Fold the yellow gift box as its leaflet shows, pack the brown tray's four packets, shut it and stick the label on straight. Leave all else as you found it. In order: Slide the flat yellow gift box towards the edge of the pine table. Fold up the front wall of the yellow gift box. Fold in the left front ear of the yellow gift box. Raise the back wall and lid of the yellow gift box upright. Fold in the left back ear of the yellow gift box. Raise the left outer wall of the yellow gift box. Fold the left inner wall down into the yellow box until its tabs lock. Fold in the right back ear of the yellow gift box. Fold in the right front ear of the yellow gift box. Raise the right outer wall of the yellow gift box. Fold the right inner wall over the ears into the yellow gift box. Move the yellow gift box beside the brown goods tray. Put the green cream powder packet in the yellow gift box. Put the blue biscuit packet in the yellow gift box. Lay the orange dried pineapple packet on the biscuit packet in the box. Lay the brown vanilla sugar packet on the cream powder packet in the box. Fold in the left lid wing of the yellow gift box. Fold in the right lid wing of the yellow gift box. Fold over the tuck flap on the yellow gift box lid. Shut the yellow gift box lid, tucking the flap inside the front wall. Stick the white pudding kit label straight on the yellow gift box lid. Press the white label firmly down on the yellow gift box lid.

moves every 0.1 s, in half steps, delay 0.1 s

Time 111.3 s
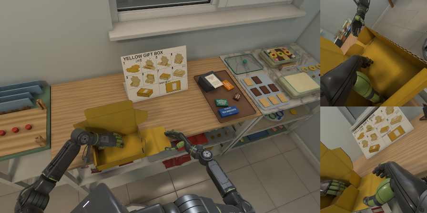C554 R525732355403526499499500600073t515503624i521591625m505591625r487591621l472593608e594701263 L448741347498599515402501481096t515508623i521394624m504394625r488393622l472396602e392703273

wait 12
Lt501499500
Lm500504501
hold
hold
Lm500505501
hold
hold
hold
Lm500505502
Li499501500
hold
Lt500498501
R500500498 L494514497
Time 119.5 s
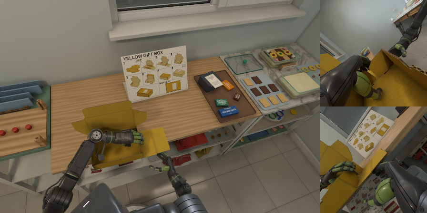C554 R508750334404500528528500596073t515503624i521591625m505591625r487591621l472593608e557722231 L481736351547587515413548494065t514491623i520411626m504411625r488411622l473409609e412710277

R485470494504496497500
R496466499504490497500 Lt505515499
R494464501504490499500 Lt505515499l500501500
R488464502504494499500 Li501501499
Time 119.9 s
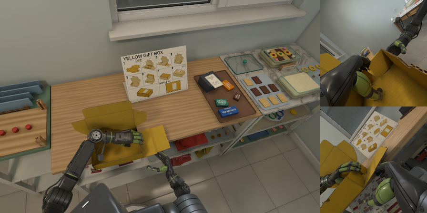C554 R506744333404500526526498596073t515503624i520591625m505591625r487591621l472593608e558720229 L481737351547587514413548494065t515492622i520411626m504411625r488411622l472408608e412710277

R480464501501496496500i502500500
R476466501499496492500 Ll498500500
R474470501498494488500 Li500499500l498499500
R480482501499494490500
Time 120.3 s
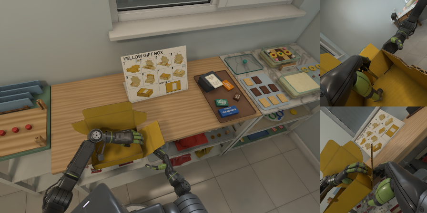C554 R502737333403503523523497597073t515503624i520590625m505591625r487591621l472593608e564718230 L481736351547587515413548494067t516493622i521412625m504411625r488411622l474410609e412710277

R500506502500500500500 Ll498498499
R516526502501504508500
R520534499503504510500i501499501e460514489
R518528500503502508500
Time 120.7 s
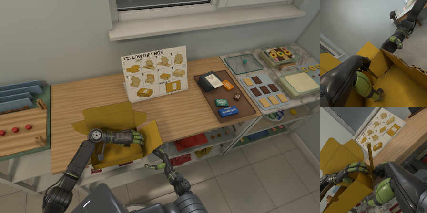C554 R502738333403504522522497598074t515503624i521592625m505591625r487591621l472593608e564718230 L481736351547587514413548494067t516493622i521411625m504411625r488411622l473410609e412710277

R510514501501502506500
hold
Ri500499500 Lt503513499l498497499
hold
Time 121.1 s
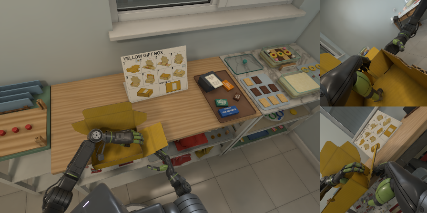C554 R505742333403499524524497597073t515503624i522591626m505591625r487591621l472593608e560720229 L481736351547587515413548494067t516493622i521411625m504411625r488411622l473410609e412710277

Ri499500499 Lt503513499
Ri499500499 L498516498t503524498i500489500m500490500r500490500l500492496
L500512500t503530497i500483499m500482500r500483500l501488494
L500502500t503530496i500488499m500485500
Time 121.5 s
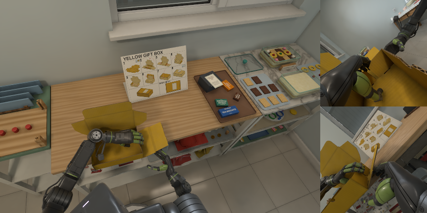C554 R505741333403500524524497597073t515503624i521590625m505591625r487591621l472593608e560720230 L481736351547587514413548493071t516494622i521408625m504408625r488408622l472408608e412709277

L496484499i500494499l499491495
L496466499i500499500l499494497
L500446500t501508497r500499500
L492446499501500504500t497494503
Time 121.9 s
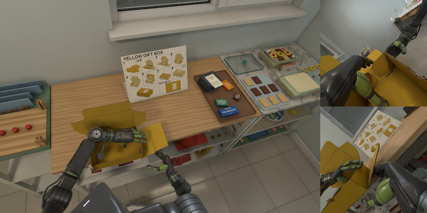C554 R505742333403500524524497597073t515503624i521590625m505591625r487591621l472593608e560720229 L481732351546588514412548493096t519521619i521394624m504394625r488394622l473399604e411709278

L463474495498496518500t498491505
L436498492498494529500t498492504
L426506491498492533500t498495502
L428506489498492534500
